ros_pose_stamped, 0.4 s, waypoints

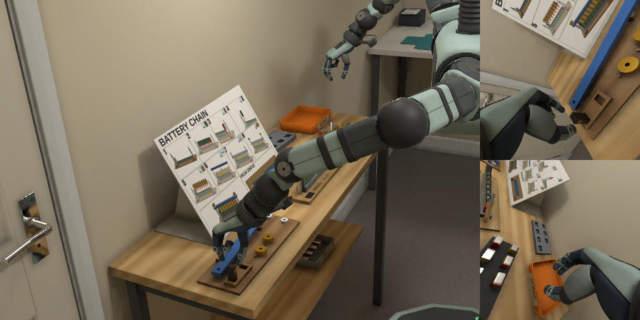R 412 -424 995, 1 -1 -100, 94 34 0, 28, tips 12 19 104, 20 60 106, 6 60 105, -9 34 56. L 542 463 875, 4 21 -98, -97 25 1, 16, tips 13 -19 105, 13 -60 106, 5 -36 62, -9 -34 55. Base. Camera 204 1479 1623, 26 -86 -43, -97 -25 -7
right_pose: {position: {x: 0.4116, y: -0.4239, z: 0.9952}, orientation: {x: 0.575, y: 0.818, z: -0.002, w: 0.007}}
right_gripper: {position: 0.0285}
right_thumb: {thumb_x: 0.0123, thumb_y: 0.0188, thumb_z: 0.1042}
right_index: {index_x: 0.0202, index_y: 0.0598, index_z: 0.1056}
right_middle: {middle_x: 0.0056, middle_y: 0.0600, middle_z: 0.1054}
right_ring: {ring_x: -0.0085, ring_y: 0.0342, ring_z: 0.0556}
left_pose: {position: {x: 0.5423, y: 0.4628, z: 0.8753}, orientation: {x: -0.610, y: 0.785, z: 0.071, w: 0.082}}
left_gripper: {position: 0.0163}
left_thumb: {thumb_x: 0.0130, thumb_y: -0.0191, thumb_z: 0.1046}
left_index: {index_x: 0.0129, index_y: -0.0598, index_z: 0.1056}
left_middle: {middle_x: 0.0055, middle_y: -0.0362, middle_z: 0.0621}
left_ring: {ring_x: -0.0086, ring_y: -0.0339, ring_z: 0.0554}
base: {forward: 0.0000, left: 0.0000, turn_left: 0.000}

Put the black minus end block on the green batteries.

right_pose: {position: {x: 0.4119, y: -0.4239, z: 0.9950}, orientation: {x: 0.575, y: 0.818, z: -0.002, w: 0.007}}
right_gripper: {position: 0.0289}
right_thumb: {thumb_x: 0.0125, thumb_y: 0.0185, thumb_z: 0.1044}
right_middle: {middle_x: 0.0056, middle_y: 0.0601, middle_z: 0.1053}
right_ring: {ring_x: -0.0086, ring_y: 0.0342, ring_z: 0.0557}
left_pose: {position: {x: 0.5431, y: 0.4616, z: 0.8514}, orientation: {x: -0.613, y: 0.783, z: 0.068, w: 0.084}}
left_gripper: {position: 0.0162}
left_thumb: {thumb_x: 0.0132, thumb_y: -0.0192, thumb_z: 0.1046}
left_index: {index_x: 0.0129, index_y: -0.0589, index_z: 0.1056}
left_middle: {middle_x: 0.0052, middle_y: -0.0362, middle_z: 0.0619}
left_ring: {ring_x: -0.0086, ring_y: -0.0339, ring_z: 0.0555}
